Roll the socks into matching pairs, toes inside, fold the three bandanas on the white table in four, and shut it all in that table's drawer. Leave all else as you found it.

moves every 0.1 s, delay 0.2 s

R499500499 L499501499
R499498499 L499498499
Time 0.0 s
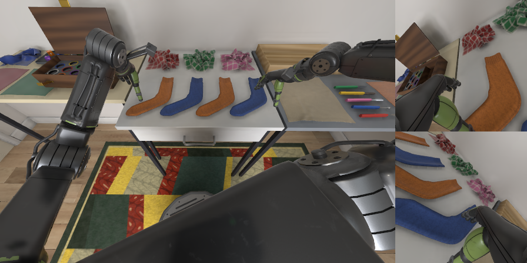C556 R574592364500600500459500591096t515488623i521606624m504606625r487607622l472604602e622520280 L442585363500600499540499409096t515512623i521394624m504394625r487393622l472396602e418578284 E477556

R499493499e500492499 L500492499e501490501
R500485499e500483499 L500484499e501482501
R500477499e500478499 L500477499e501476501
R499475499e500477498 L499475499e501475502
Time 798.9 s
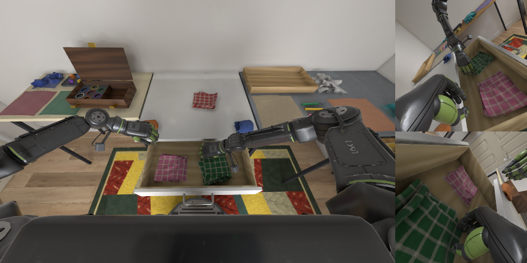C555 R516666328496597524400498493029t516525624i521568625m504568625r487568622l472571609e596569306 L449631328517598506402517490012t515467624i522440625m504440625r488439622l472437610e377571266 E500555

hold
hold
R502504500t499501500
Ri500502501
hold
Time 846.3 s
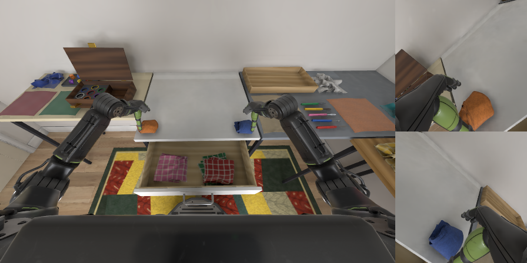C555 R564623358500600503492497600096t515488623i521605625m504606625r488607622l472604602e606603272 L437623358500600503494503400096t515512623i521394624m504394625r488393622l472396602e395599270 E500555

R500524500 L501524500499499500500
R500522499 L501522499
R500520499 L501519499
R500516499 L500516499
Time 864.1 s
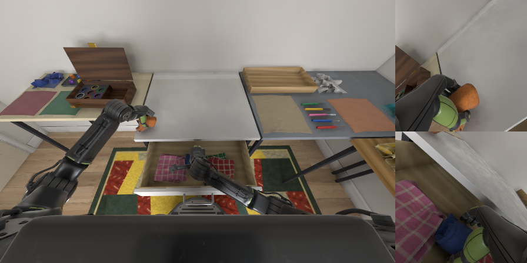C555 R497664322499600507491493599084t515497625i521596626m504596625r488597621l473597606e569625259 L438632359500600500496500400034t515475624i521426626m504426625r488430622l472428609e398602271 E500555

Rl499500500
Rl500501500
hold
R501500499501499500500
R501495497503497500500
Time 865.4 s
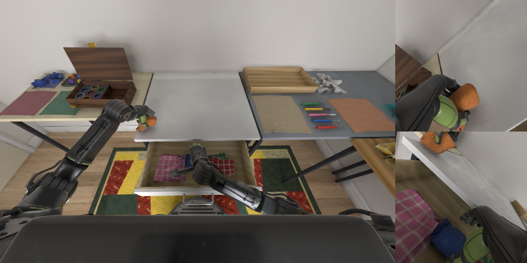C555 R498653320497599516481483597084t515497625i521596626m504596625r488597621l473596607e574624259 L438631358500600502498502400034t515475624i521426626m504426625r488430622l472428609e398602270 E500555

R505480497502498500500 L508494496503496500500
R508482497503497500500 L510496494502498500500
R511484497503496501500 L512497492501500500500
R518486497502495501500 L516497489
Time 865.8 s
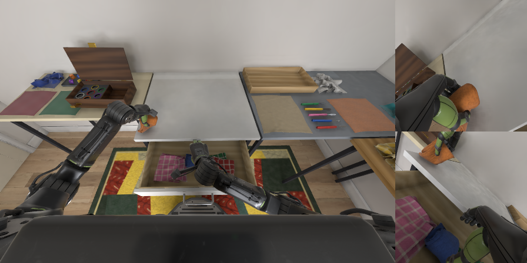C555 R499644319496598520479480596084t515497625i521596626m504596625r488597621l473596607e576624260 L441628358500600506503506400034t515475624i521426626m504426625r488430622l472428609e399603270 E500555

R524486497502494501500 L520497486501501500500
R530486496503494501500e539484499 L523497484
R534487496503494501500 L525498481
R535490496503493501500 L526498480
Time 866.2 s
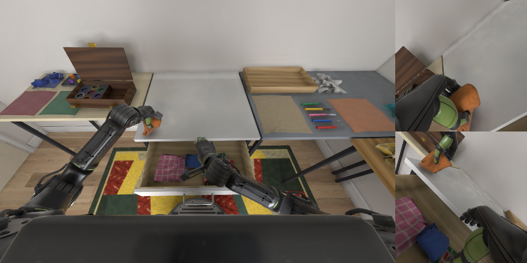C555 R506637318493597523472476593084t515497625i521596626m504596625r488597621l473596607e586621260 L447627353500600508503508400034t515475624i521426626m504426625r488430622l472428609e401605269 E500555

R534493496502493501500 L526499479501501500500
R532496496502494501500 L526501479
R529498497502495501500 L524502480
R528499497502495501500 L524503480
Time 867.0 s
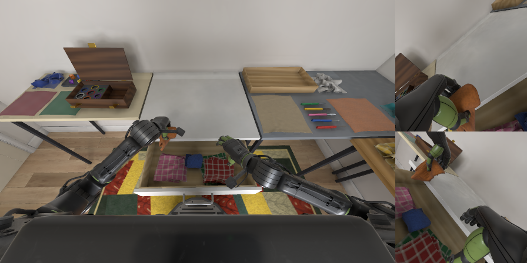C555 R532631316486595528457468585084t515497625i521596626m504596625r488597621l473596607e620597250 L468626337500600510502510400034t515475624i521426626m504426625r488430622l472428609e411613268 E500555

R522500497502495501500 L522509481501501500500e514508497
R519500498502495501500 L521509482
R517501499501496501500 L519508483
R515501499501496501500 L518508485
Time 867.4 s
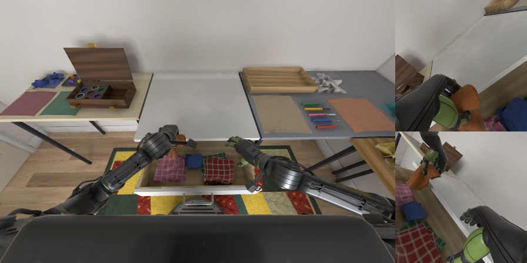C555 R542631315482594530451465580084t515497625i521596626m504596625r488597621l473596607e630581246 L478629329500599511501511401034t515475624i521426626m504426625r488430622l472428609e416617266 E500555

R513501500502496501500 L516509486501500500500
R510501499501497500500 L515509487
R508501499 L514509488
R507500500500499500500 L513510490
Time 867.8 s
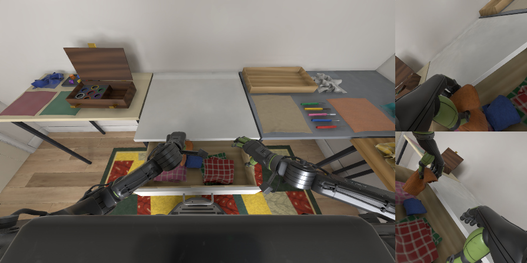C555 R549630315479593531447463576084t515497625i521596626m504596625r488597621l473596607e634571244 L486632322500599512501512401034t515475624i521426626m504426625r488430622l472428609e422620263 E500555

R506501500500499500500 L513510491
R505501500500499500500 L512510491
R505501500500499500500 L511510491
R504501500500499500500 L510511492
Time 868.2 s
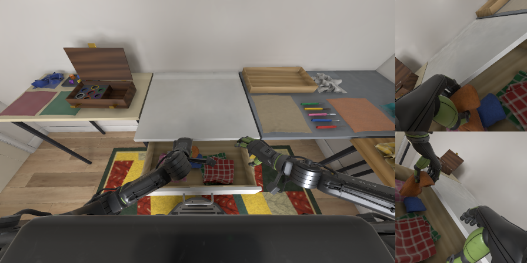C555 R553630315478593530445463575084t515497625i521596626m504596625r488597621l473596607e635566243 L492636318500599512501512401034t515475624i521426626m504426625r488430622l472428609e426622261 E500555

R503501500500499500500 L509510493
L505506496e504500501
L501503498
hold
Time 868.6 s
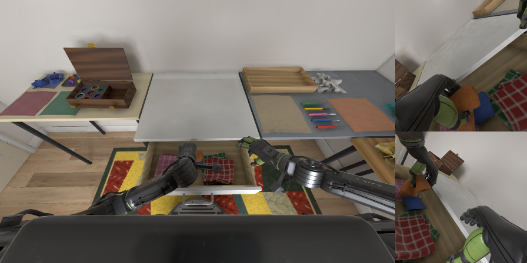C555 R555631315477593530444463574084t515497625i521596626m504596625r488597621l473596607e635563243 L497640315500599512501512401034t515475624i521426626m504426625r488430622l472428609e430624259 E500555

hold
hold
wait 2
R498501501 L499501501
hold
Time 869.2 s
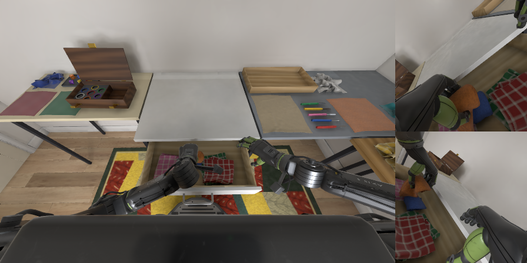C555 R555631315477593530444463574084t515497625i521596626m504596625r488597621l473596607e635563243 L498641314500599512500512401034t515475624i521426626m504426625r488430622l472428609e429624259 E500555

R498501500
hold
hold
L494500500
L489499501
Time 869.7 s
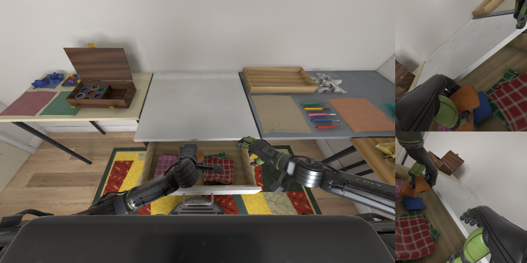C555 R554631315477593530444463574084t515497625i521596626m504596625r488597621l473596607e635564243 L497641314500599512500512401034t515475624i521426626m504426625r488430622l472428609e429624259 E500555

L486499502
L485499503501500500500
L483499504
L481500505501500500500
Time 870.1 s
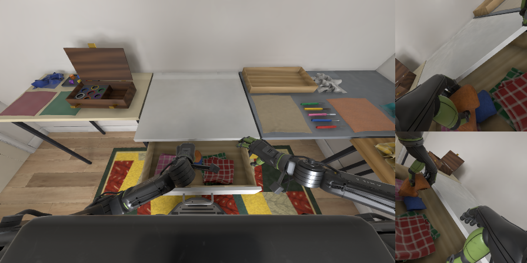C555 R554631315477593530444463574084t515497625i521596626m504596625r488597621l473596607e635564243 L494640315500599512501512401034t515475624i521426626m504426625r488430622l472428609e426623258 E500555

L480501506502500500500
L479502508503500500500e479492500
L479503510503500500500e479491500
L480504511503500500500e481491499
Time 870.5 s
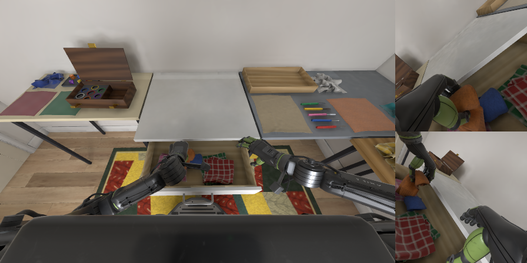C555 R554631315477593530444463574084t515497625i521596626m504596625r488597621l473596607e635564243 L486639317500599514500514401034t515475624i521426626m504426625r488430622l472428609e419621257 E500555

L482505510503500500500
L484506508503500500500
L487509507503500500500
L489511506503500500500
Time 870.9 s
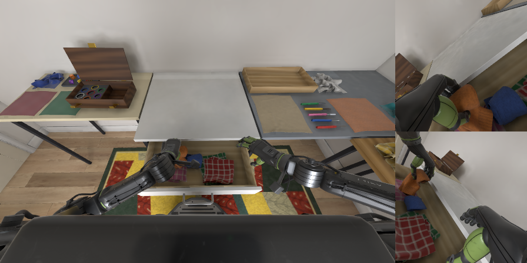C555 R554631315477593530444463574084t515497625i521596626m504596625r488597621l473596607e635564243 L478641321500598519500519402034t515475624i521426626m504426625r488430622l472428609e410617256 E500555

L491512505503500500500
L493511504
L496507502
L498503501
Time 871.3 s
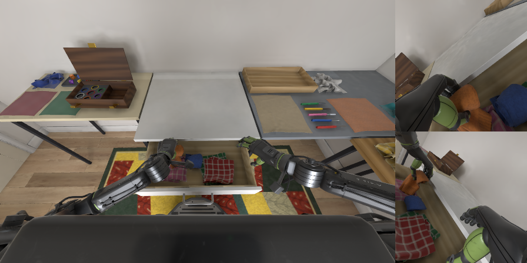C555 R555631315477593530444463574084t515497625i521596626m504596625r488597621l473596607e635564243 L474644324500597523500523403034t515475624i521426626m504426625r488430622l472428609e406615253 E500555

hold
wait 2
L498498499
L497495499501500500500
L496494498
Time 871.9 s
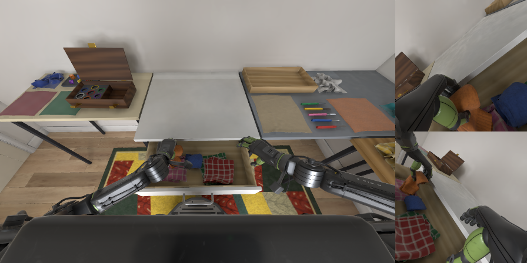C555 R555631315477593530444463574084t515497625i521596626m504596625r488597621l473596607e635564243 L473646325500597523500523403034t515475624i521426626m504426625r488430622l472428609e405615253 E500555

L496495497500499499500
L496498495
L496501493
L496502490499500500500
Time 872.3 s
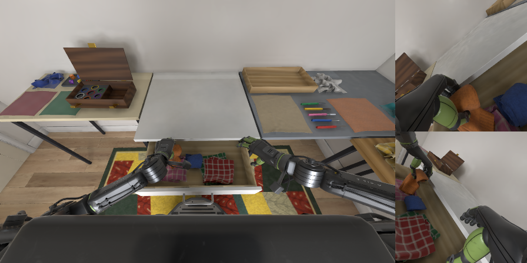C555 R555631315477593530444463574084t515497625i521596626m504596625r488597621l473596607e635564243 L471643324500597524501524403034t515475624i521426626m504426625r488430622l472428609e404614252 E500555

L496503488
L497504488499500500500
L497505488499500500500
L498506489499500500500
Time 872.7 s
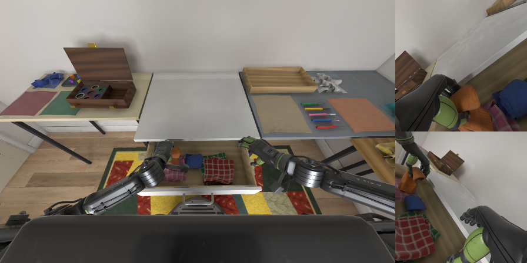C555 R555631315477593530444463574084t515497625i521596626m504596625r488597621l473596607e635564243 L470643320500597523501523403034t515475624i521426626m504426625r488430622l472428609e402613249 E500555

L498507491499500500500e495496497
L498507493e496496498
L498507494499500500500
L499507494
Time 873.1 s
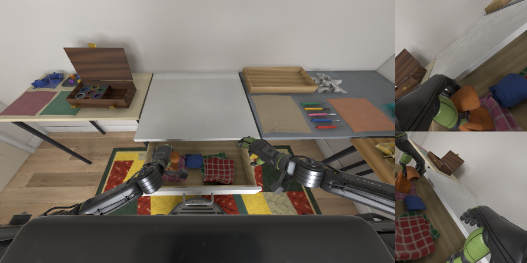C555 R555631315477593530444463574084t515497625i521596626m504596625r488597621l473596607e635564243 L469646316500598522501522402034t515475624i521426626m504426625r488430622l472428609e401613246 E500555

L499506495
L499504497
hold
hold
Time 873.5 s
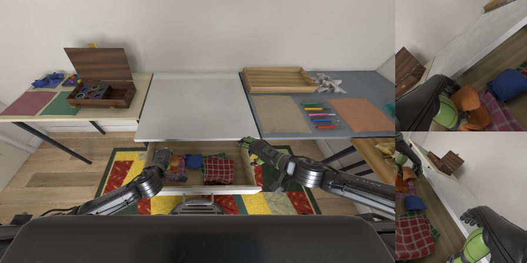C555 R555631315477593530444463574084t515497625i521596626m504596625r488597621l473596607e635564243 L469648313500598521501521402034t515475624i521426626m504426625r488430622l472428609e400612244 E500555

hold
L499497501
L498493503
L497490506499501500500
L496489507
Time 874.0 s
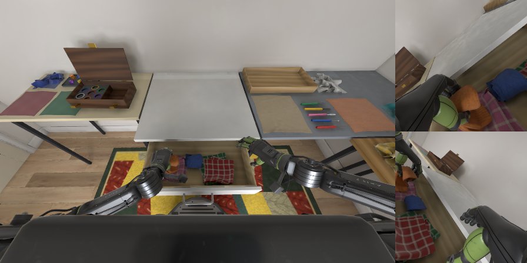C555 R555631315477593530444463574084t515497625i521596626m504596625r488597621l473596607e635564243 L469647313500598521501521402034t515475624i521426626m504426625r488430622l472428609e400612244 E500555

L495490508
L493493510
L491495512
L491496512
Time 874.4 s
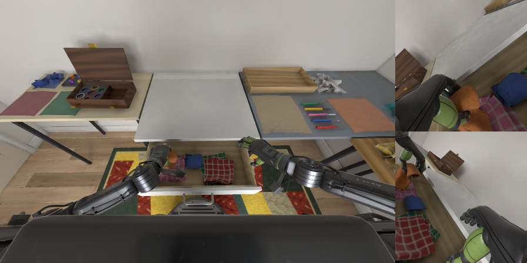C555 R555631315477593530444463574084t515497625i521596626m504596625r488597621l473596607e635564243 L467643316500598520500520402034t515475624i521426626m504426625r488430622l472428609e399611247 E500555

L490497512
L490498511
L491500510
L492500508
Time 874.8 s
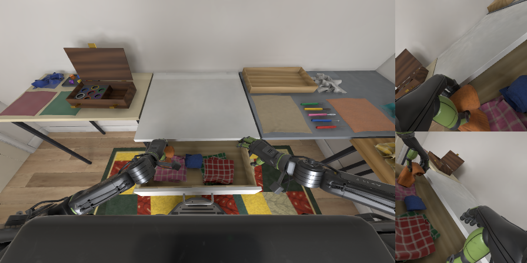C555 R555631315477593530444463574084t515497625i521596626m504596625r488597621l473596607e635564243 L463641321500598520500520402034t515475624i521426626m504426625r488430622l472428609e396609250 E500555

L494501505
L498501502
hold
hold
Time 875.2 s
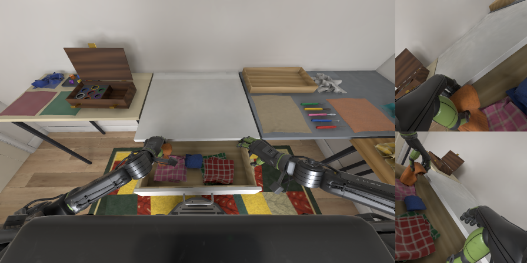C555 R555631315477593530444463574084t515497625i521596626m504596625r488597621l473596607e635564243 L461640324500598520500520402034t515475624i521426626m504426625r488430622l472428609e394607251 E500555

hold
hold
L500500500500503500500
L500499501500507501500
L499498501500508501500
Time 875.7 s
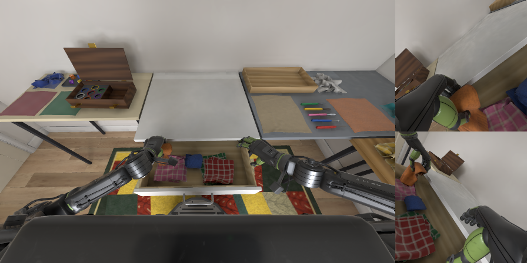C555 R555631315477593530444463574084t515497625i521596626m504596625r488597621l473596607e635564243 L461640324500598520500520402034t515475624i521426626m504426625r488430622l472428609e394607251 E500555

L499498501500509500500
L500498502500510499500
L500498502500510499500
L500498502500510500500
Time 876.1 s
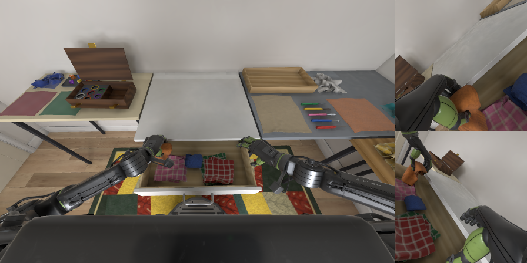C555 R555631315477593530444463574084t515497625i521596626m504596625r488597621l473596607e635564243 L461639325502598520487520403034t515475624i521426626m504426625r488430622l472428609e391603252 E500555

L500499502501511500500
L500499502501512500500
L501500502500513500500
L501501502499514500500
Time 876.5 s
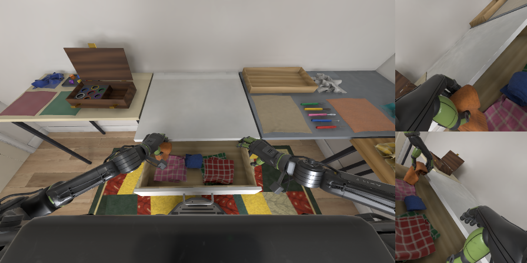C555 R555631315477593530444463574084t515497625i521596626m504596625r488597621l473596607e635564243 L461638326505598520472521406034t515475624i521426626m504426625r488430622l472428609e386598253 E500555

L501501502500515500500
L501501503500515500500
L501502503500516499500
L501501503500516499500
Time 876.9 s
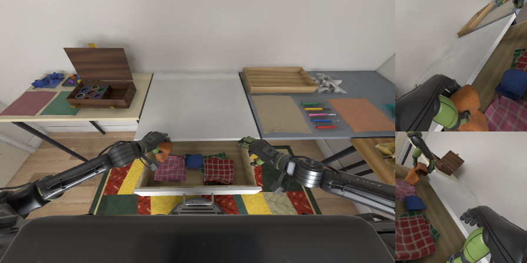C555 R555631315477593530444463574084t515497625i521596626m504596625r488597621l473596607e635564243 L462638327509598518452520415034t515475624i521426626m504426625r488430622l472428609e382591255 E500555

L501502502500515500500
L502502501500513500500
L502503499500511500500
L503506495500507500500
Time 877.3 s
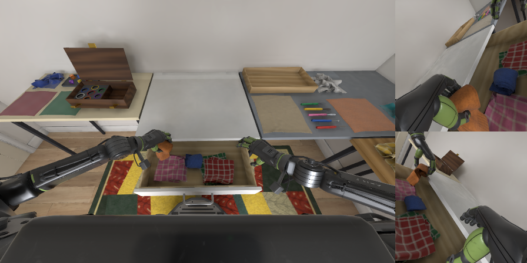C555 R555631315477593530444463574084t515497625i521596626m504596625r488597621l473596607e636564243 L463638328513598515434520428034t515475624i521426626m504426625r488430622l472428609e380585259 E500555

L504508491
L504508489
L504507489
L504507490499499500500
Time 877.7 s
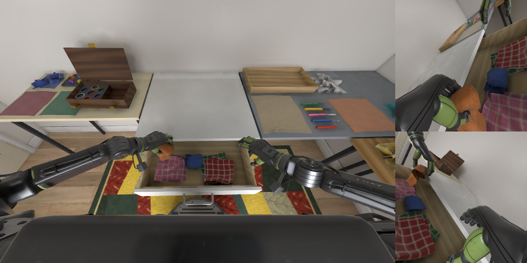C555 R555631315477593530444463574084t515497625i521596626m504596625r488597621l473596607e636564243 L465640325514598514428520434034t515475624i521426626m504426625r488430622l472428609e379583260 E500555

L503506491499497500500
L502505493500496500500
L502505493500496501500e501503497
L503504492500497501500e501503498
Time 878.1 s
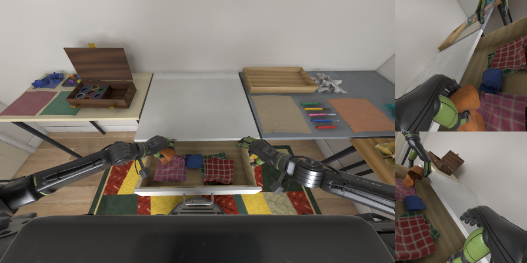C555 R555631315477593530444463574084t515497625i521596626m504596625r488597621l473596607e635564243 L466643321514598514430520431034t515475624i521426626m504426625r488430622l472428609e380585258 E500555

L502503493500497500500
L502503494499497500500
L502503494499498500500
L501502496500499500500
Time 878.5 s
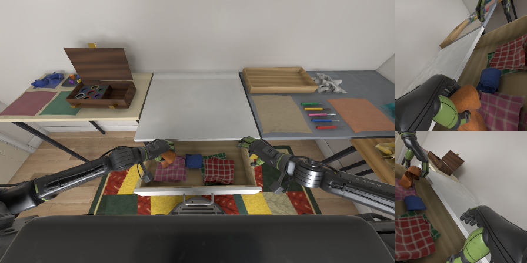C555 R555631315477593530444463574084t515497625i521596626m504596625r488597621l473596607e635564243 L467644318513598514433519428034t515475624i521426626m504426625r488430622l472428609e380587256 E500555

hold
hold
hold
hold
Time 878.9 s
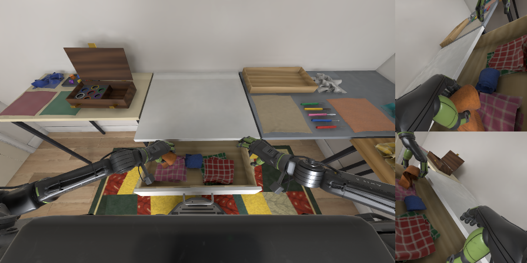C555 R555631315477593530444463574084t515497625i521596626m504596625r488597621l473596607e635564243 L467644317512598514434519427034t515475624i521426626m504426625r488430622l472428609e381588255 E500555

hold
hold
L501502497500498500500
L503502494499497500500
L505502492499497501500
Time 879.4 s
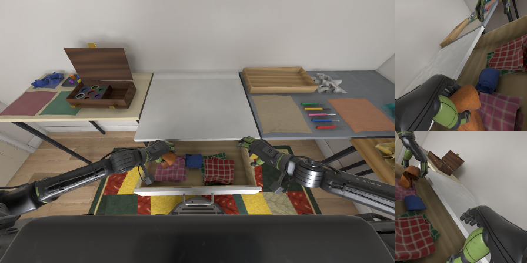C555 R555631315477593530444463574084t515497625i521596626m504596625r488597621l473596607e636564243 L467644317512598514435519427034t515475624i521426626m504426625r488430622l472428609e381588255 E500555

L506502492500497501500
L506503490499496501500
L506503489499495500500
L506504488499494501500
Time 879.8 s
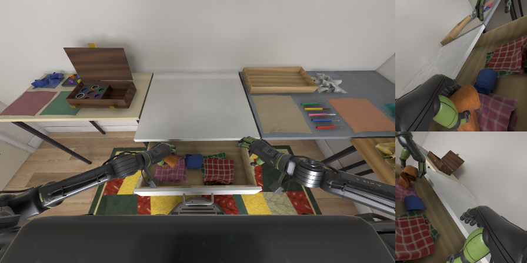C555 R555631315477593530444463574084t515497625i521596626m504596625r488597621l473596607e635564243 L470645314511598514438518423034t515475624i521426626m504426625r488430622l472428609e382591253 E500555

L505505489499493501500
L504505490498492501500
L504506491498492501500
L503505492499493501500
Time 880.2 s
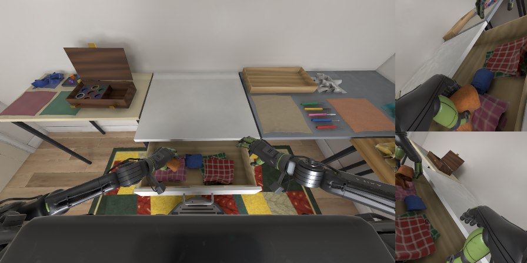C555 R555631315477593530444463574084t515497625i521596626m504596625r488597621l473596607e635564243 L472646309508599513446515417034t515475624i521426626m504426625r488430622l472428609e385597250 E500555

L502505494499494501500
hold
L500502499500499500500
hold
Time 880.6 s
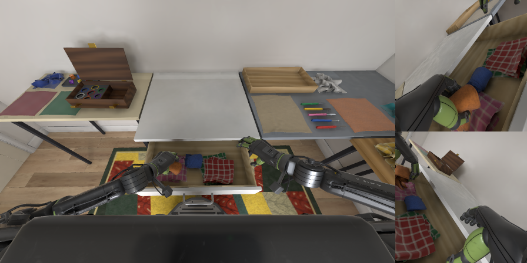C555 R555631315477593530444463574084t515497625i521596626m504596625r488597621l473596607e635564243 L473648306506599512454513412034t515475624i521426626m504426625r488430622l472428609e389602247 E500555

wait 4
L500502500
hold
hold
L500501500
hold
L500502500500499500500
L499504499499496500500
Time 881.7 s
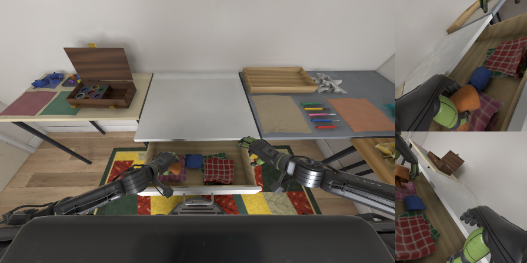C555 R555631315477593530444463574084t515497625i521596626m504596625r488597621l473596607e635564243 L473648306506599512454513412034t515475624i521426626m504426625r488430622l472428609e389602246 E500555

L498506497498494501500
L498508497497493501500
L498509496497492501500
L498510497497491502500
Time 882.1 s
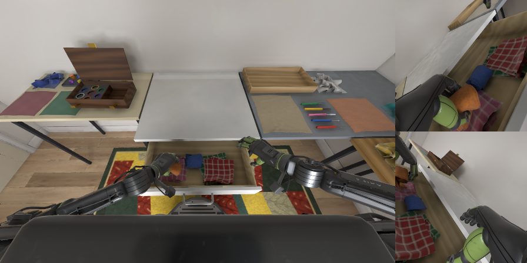C555 R555631315477593530444463574084t515497625i521596626m504596625r488597621l473596607e635564243 L473649305504599510460511409034t515475624i521426626m504426625r488430622l472428609e391604245 E500555

L497510497497490502500
L497510498497489501500
L496510498497490500500
L495509499497491501500
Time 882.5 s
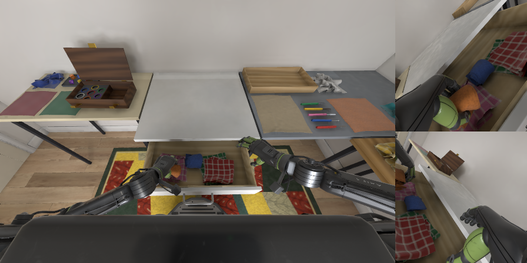C555 R555631315477593530444463574084t515497625i521596626m504596625r488597621l473596607e635564243 L472653303501600506473506404034t515475624i521426626m504426625r488430622l472428609e395608243 E500555

L496508499498493501500
L497507500498494501500
L497505501499495500500
hold
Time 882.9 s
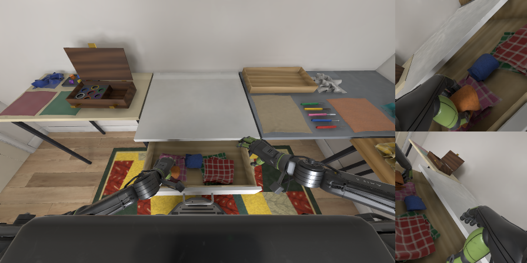C555 R555631315477593530444463574084t515497625i521596626m504596625r488597621l473596607e635564243 L470656303500600502485502401034t515475624i521426626m504426625r488430622l472428609e398611241 E500555

L499502500
hold
hold
hold
L499503500499499500500
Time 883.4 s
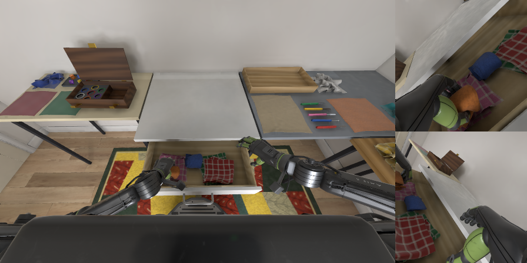C555 R555631315477593530444463574084t515497625i521596626m504596625r488597621l473596607e635564243 L470657303500600502489502401034t515475624i521426626m504426625r488430622l472428609e399612240 E500555

L499506500498498500500
L499507500497497500500
L499507500497497500500
L499507501497497500500
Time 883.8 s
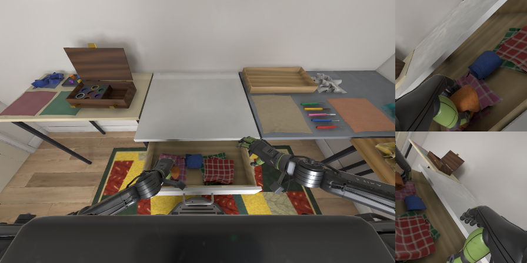C555 R555631315477593530444463574084t515497625i521596626m504596625r488597621l473596607e635564243 L470658303500600500490500400034t515475624i521426626m504426625r488430622l472428609e400612240 E500555

L499506501498497500500
L499504501499498500500
L499502500
hold
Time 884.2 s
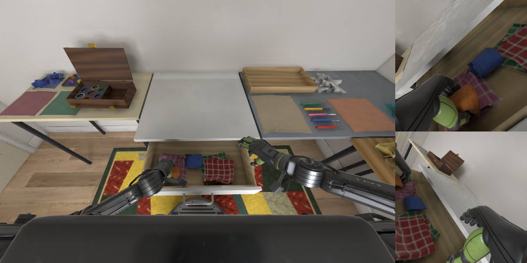C555 R555631315477593530444463574084t515497625i521596626m504596625r488597621l473596607e635564243 L470661303500600496495496400034t515475624i521426626m504426625r488430622l472428609e402614241 E500555

hold
Li500499500
Lt500504501i500497500m500497500r500497500l500497501
Lt500511501i500493500m500493500r500490500l501493501
Lt500515500i500491500m500491500r500488500l500486500
Lm500493500r500489500
hold
